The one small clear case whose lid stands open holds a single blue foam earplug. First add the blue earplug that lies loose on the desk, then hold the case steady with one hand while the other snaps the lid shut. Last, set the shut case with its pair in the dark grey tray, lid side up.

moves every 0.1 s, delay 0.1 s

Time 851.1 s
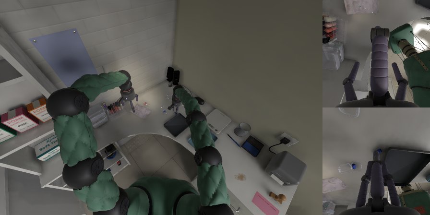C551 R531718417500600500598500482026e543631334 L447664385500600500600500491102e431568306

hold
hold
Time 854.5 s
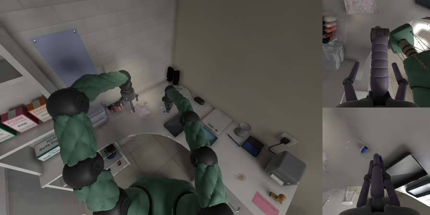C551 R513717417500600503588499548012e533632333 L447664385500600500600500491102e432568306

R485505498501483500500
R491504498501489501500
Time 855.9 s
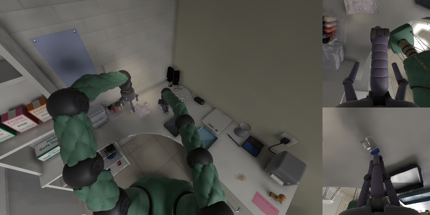C551 R508723417499600503577499564013e530639333 L447664385500600500600500491102e432568306

hold
hold
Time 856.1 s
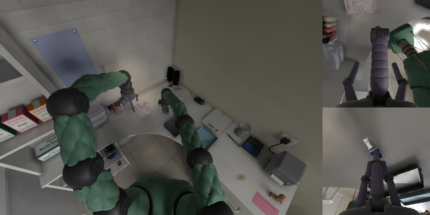C551 R508724417499600503576498565027e530639333 L447664385500600500600500491102e432568306

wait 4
R501498497
hold
hold
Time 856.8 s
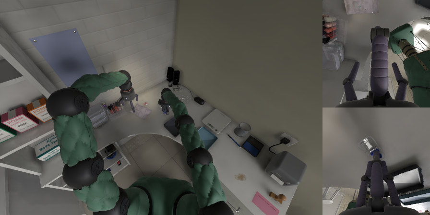C551 R508724417499600503576498565027e530639333 L447664385500600500600500491102e432568306

R501497497
hold
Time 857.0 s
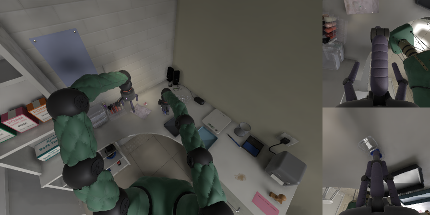C551 R508724417499600503576498565027e530639333 L447664385500600500600500491102e432568306

hold
hold
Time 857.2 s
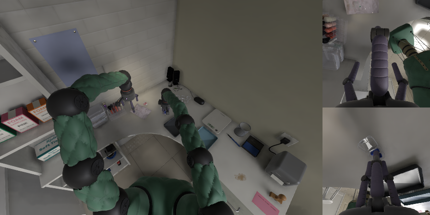C551 R508723417499600503576498565027e530638333 L447664385500600500600500491102e432568306

R501493497500505500500
R502488496500510500500
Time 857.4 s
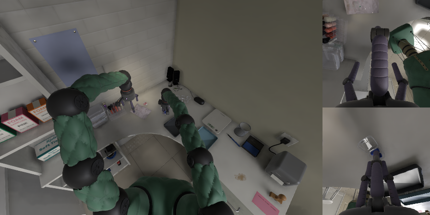C551 R508723417499600503577498564027e530638333 L447664385500600500600500491102e432568306

R504487496499515500500
R505490495499518500536
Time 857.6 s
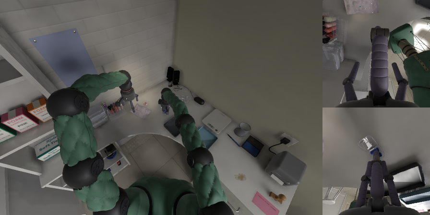C551 R508721416500600503581498559027e530635333 L447664385500600500600500491102e432568306

R505494495499519501500
R506495495499520501500
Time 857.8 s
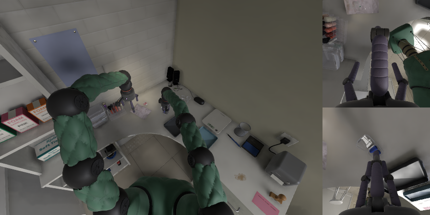C551 R509720416500600502587499550027e531634333 L447664385500600500600500491102e432568306

R507495494499520500500
R507495494498520500500
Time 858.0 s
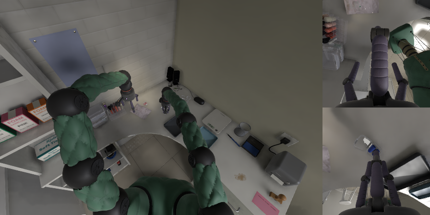C551 R509720416500600502591499542032e531634333 L447664385500600500600500491102e432568306

R506496494498518500500
R505495496499515500500
